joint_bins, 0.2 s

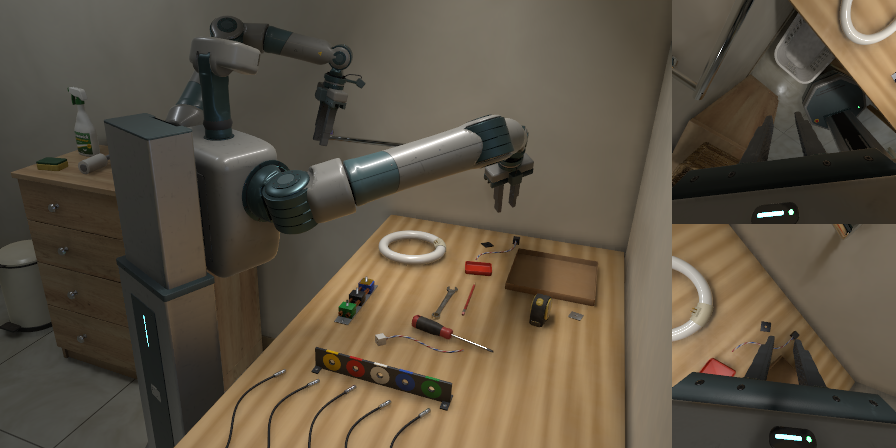R joints 109 33 -124 67 -64 49 -40, 841 -279 904, 38 21 -90, 86 -45 25, 36. L joints 134 28 -127 95 -50 91 32, 555 225 1059, -20 15 -97, -29 -95 -9, 40. Torso joints 595. Base. Camera -622 -1131 1553, 62 68 -40, 74 -68 -1

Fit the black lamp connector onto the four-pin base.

120 129 129 123 129 118 149 71 127 128 129 127 128 129 182 80 128 128 128 128
